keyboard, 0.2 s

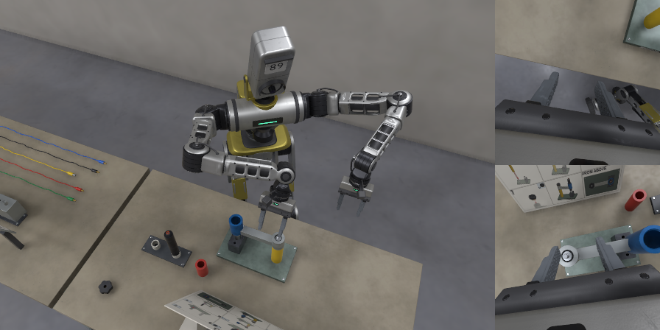R 56 1133 603, -22 83 -52, -92 0 39, 61. L 349 1195 715, -13 94 -32, -92 0 39, 62. Base. Camera 1367, -2 79 61, 100 2 0

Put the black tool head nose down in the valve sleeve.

R> a43 r10 w2 i2
